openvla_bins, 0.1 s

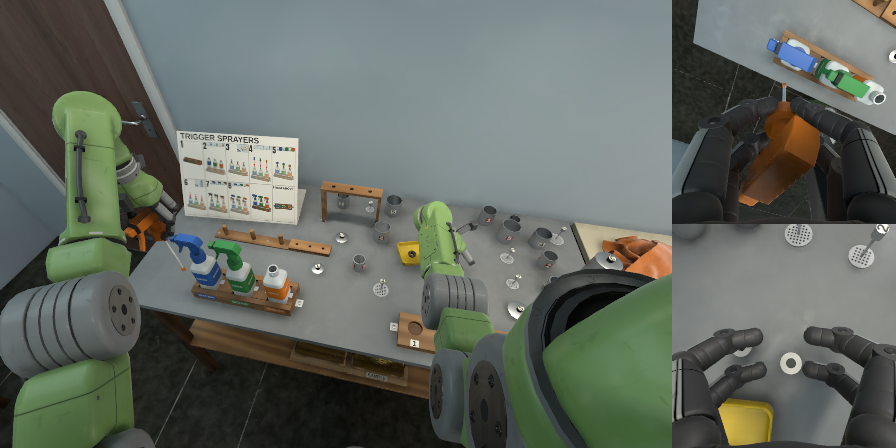R 388 98 966, 56 44 70, 24 73 -65, 34, tips 18 -25 130, 18 25 131, -18 25 130, -18 -25 131. L -380 13 657, -1 67 74, 98 -14 14, 11, tips 18 13 146, 18 -14 146, -18 -14 145, -18 14 146. Base. Head -22 48. Camera 829, 0 -67 -74

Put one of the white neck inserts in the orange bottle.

129 129 128 128 129 129 69 128 128 128 128 128 128 128 128 128 128 128 128 128 128 128 128 128 128 0 128 128 128 128 128 128 128 128 128 128 128 128 128 128 128 128 128
